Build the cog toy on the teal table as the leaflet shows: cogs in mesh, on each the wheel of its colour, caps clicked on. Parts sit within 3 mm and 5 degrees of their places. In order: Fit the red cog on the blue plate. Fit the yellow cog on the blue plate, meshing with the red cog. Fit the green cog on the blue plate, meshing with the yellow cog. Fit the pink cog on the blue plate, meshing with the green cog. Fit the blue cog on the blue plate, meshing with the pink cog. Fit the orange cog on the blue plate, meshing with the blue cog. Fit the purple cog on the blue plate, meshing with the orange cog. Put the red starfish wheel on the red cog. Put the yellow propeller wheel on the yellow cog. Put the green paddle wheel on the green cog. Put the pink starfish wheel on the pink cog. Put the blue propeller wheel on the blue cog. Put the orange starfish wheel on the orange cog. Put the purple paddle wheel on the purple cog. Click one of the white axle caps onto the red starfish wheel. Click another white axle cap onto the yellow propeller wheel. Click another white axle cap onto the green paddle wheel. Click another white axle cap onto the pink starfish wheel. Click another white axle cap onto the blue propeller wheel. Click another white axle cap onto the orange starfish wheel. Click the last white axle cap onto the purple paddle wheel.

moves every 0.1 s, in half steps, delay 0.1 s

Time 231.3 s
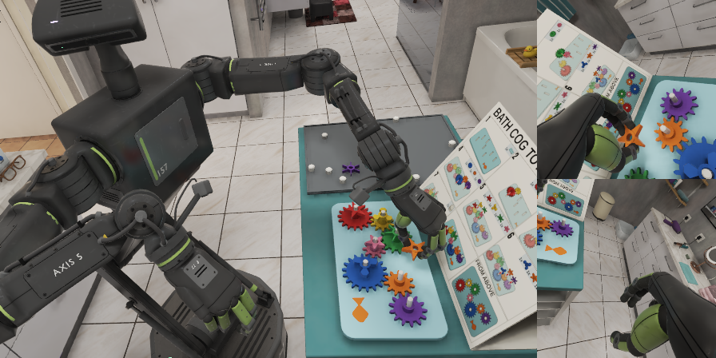C540 R467640332500600501582501442045t515517624i524576625m507577625r490540566l478539559e381604307 L555661373500600501425499566018t515470623i524437625m506438624r490457556l478458550e519604465

L491506475
L496504492
hold
hold
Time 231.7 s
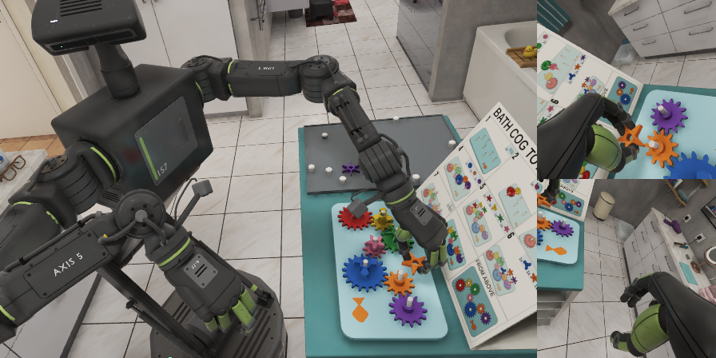C540 R467640332500600501582501442045t515517624i524576625m507577625r490540566l478539559e381603307 L554663367500600500427500569018t515470623i524437625m506438624r490457556l478458550e518605458

hold
hold
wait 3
L479498501
L460502499
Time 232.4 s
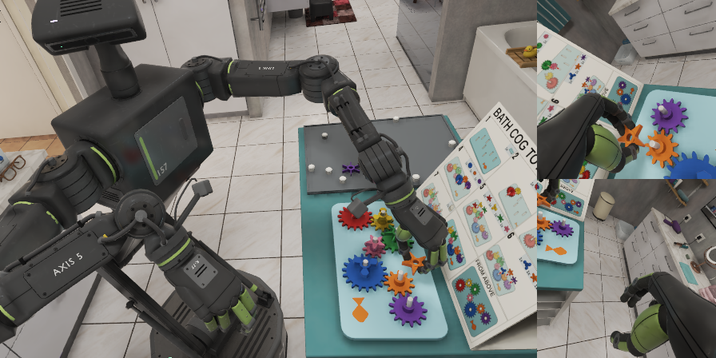C540 R467639332500600501582501442045t515517624i524576625m507577625r490540566l478539559e381603307 L554663367500600500427500569018t515470623i524437625m506438624r490457556l478458550e518605458

L464504500
L479508501
L492510501
L496514502
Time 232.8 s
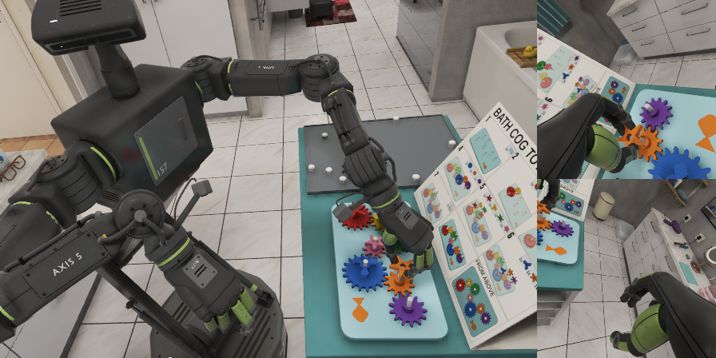C540 R467639332500600501582501442045t515517624i524576625m507577625r490540566l478539559e381603307 L547665367500600500427500569018t515470623i524437625m506438624r490457556l478458550e518605459

L499516502
L498518503
L499518504
L499518504
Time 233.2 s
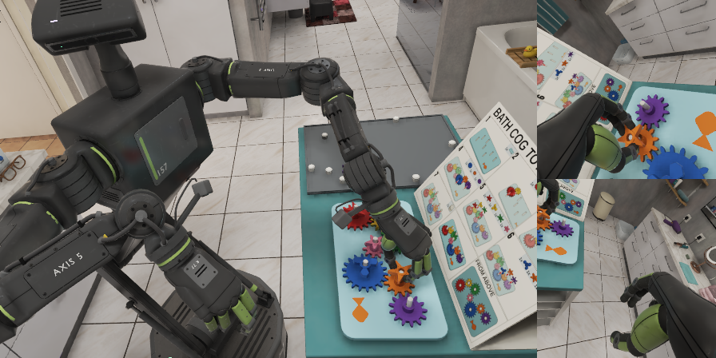C540 R467640332500600501582501442045t515517624i524576625m507577625r490540566l478539559e381603307 L547669366500600500427500569018t515470623i524437625m506438624r490457556l478458550e518607459

L500514503
L500510503
hold
hold
